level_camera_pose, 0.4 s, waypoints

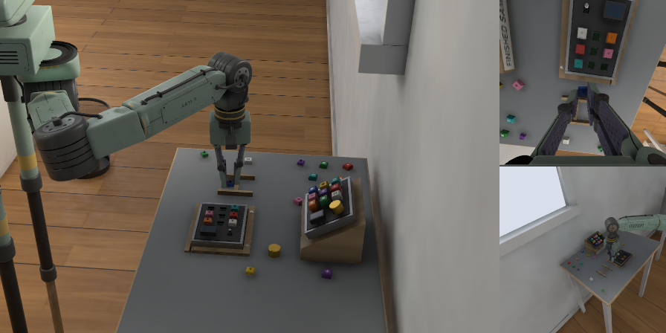R -27 815 1297, 1 100 1, -100 1 -6, 15. Base. Camera 1694, 1 52 85, 100 -2 0
R493704574501600501400501494015 B500500500

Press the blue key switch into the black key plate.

R484706565500600500400500507009
